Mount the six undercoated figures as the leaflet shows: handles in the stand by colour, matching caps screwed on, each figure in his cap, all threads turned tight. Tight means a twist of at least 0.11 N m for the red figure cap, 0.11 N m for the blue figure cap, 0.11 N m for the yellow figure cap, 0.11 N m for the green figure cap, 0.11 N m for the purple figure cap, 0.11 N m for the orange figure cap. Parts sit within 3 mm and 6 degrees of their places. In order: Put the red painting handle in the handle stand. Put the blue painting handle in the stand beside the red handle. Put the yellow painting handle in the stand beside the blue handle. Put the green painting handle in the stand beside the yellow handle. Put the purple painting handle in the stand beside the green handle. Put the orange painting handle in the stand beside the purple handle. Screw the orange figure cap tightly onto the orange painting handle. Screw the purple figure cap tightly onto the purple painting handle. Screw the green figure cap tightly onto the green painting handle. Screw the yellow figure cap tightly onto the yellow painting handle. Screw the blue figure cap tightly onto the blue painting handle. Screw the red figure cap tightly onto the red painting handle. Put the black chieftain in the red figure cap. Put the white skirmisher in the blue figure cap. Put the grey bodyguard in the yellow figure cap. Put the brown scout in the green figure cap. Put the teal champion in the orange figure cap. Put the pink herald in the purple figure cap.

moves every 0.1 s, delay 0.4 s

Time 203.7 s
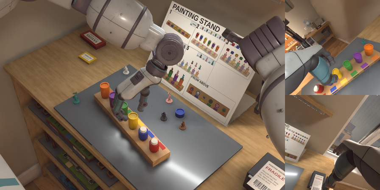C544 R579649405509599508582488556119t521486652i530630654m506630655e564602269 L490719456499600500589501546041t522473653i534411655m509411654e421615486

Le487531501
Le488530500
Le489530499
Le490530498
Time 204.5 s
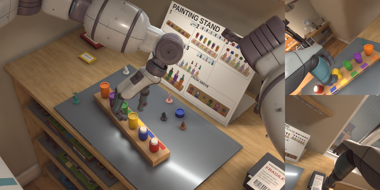C544 R579649405509599508582488556119t521486652i530630654m506630655e564602269 L490719456499600499589501546042t522473653i534411655m509411654e416629487

L499501500e494525494
Le497515496
hold
hold
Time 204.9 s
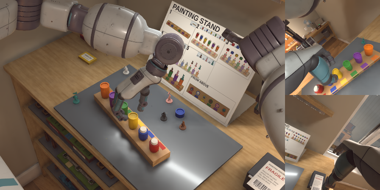C544 R579649405509599508582488556119t521486652i530630654m506630655e564602269 L490719456499600499589501546042t522473653i534411655m509411654e412641485

L501500500500499500500
L503496501500495500500t500503500i500496500m500496500e501491503
L506492503500488500500t500507500i500493500m500493500e502482505
L512490507500478500500e502474507
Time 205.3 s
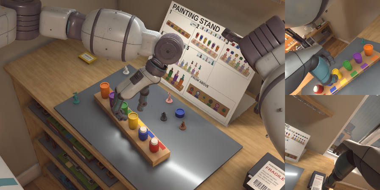C544 R579649405509599508582488556119t521486652i530630654m506630655e564602269 L490719456500600500589501546042t522473653i534411655m509411654e410648484

L518491510499469500500e499482505
L523493512499460500500e495494503
L525495513499455500500e489503502
L527497514500453499500e485510501
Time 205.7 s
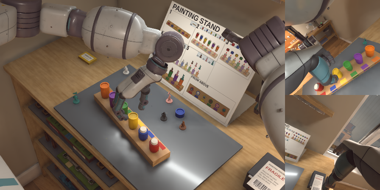C544 R579649405509599508582488556119t521486652i530630654m506630655e564602269 L491717456500600500585500552048t522476653i534407655m509407654e411645485

L527499514500453499500
L527502514500453499500
L528504515500453498500
L529508515500454498500e479505503
